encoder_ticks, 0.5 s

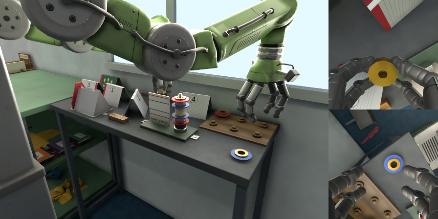R joints 21 -29 79 57 128 138 -42, 431 -331 136, 0 0 -100, -85 52 0, 58, tips 19 -37 147, 18 37 147, -18 37 147, -18 -37 147. L joints -15 -14 75 38 41 -120 115, 500 87 95, 1 0 -100, -52 -85 -1, 23, tips 19 19 147, 18 -20 147, -18 -19 147, -18 19 146. Torso joints 819. Base. Camera -160 -495 384, 70 61 -38, 65 -76 -3
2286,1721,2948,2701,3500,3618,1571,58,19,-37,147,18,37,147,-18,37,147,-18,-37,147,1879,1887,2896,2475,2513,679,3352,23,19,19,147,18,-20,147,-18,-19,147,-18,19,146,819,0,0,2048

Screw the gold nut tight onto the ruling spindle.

2286,1722,2947,2701,3501,3617,1571,58,19,-37,147,18,37,147,-18,37,147,-18,-38,147,1728,1842,3025,2493,2629,500,3617,8,18,8,143,18,-5,142,-18,-5,142,-18,7,141,819,0,0,2048
